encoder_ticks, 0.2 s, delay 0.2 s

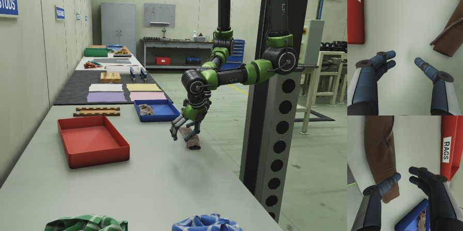R joints -55 -25 102 4 -74 50, 279 -29 888, 63 12 -77, 78 0 63, 17, tips 0 -18 146, 12 16 147, -12 16 147. L joints 2 -18 101 17 -101 5, 352 172 897, 38 -18 -91, -91 -24 -33, 40, tips 0 29 146, 12 -28 147, -12 -28 147. Torso joints 830. Base. Camera 637 1257 1316, -22 -93 -29, -98 21 4
1417,1762,3214,2094,1211,2621,17,0,-18,146,12,16,147,-12,16,147,2071,1838,3197,2238,903,2105,40,0,29,146,12,-28,147,-12,-28,147,830,0,0,2048

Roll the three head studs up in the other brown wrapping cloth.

1532,1759,3232,2178,1144,2475,17,0,-18,145,12,16,147,-12,16,147,2071,1838,3197,2238,903,2105,40,0,29,146,12,-28,147,-12,-28,147,830,0,0,2048
